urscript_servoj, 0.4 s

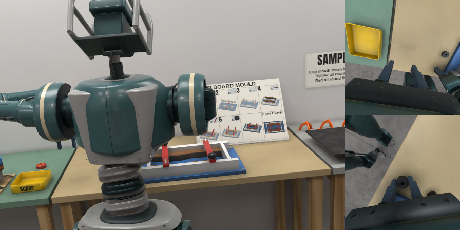R joints 85 -8 -112 95 -97 69 -40, 300 108 916, 0 0 -100, 57 82 0, 31. L joints 107 82 -108 128 -88 88 55, 332 330 1058, -1 -1 -100, 15 -99 1, 47. Torso joints 491. Base. Camera -1077 -332 1550, 95 16 -26, 14 -99 -9
servoj([1.4840, -0.1420, -1.9557, 1.6530, -1.6978, 1.2120, -0.7021]) # right
rq_move(184) # right
servoj([1.8703, 1.4309, -1.8905, 2.2391, -1.5372, 1.5288, 0.9527]) # left
rq_move(147) # left
set_torso([0.491])
set_base([0.000, 0.000, 0.0000])

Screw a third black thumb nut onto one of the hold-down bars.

servoj([1.5221, -0.1318, -1.9192, 1.6847, -1.6666, 1.2412, -0.6963]) # right
rq_move(255) # right
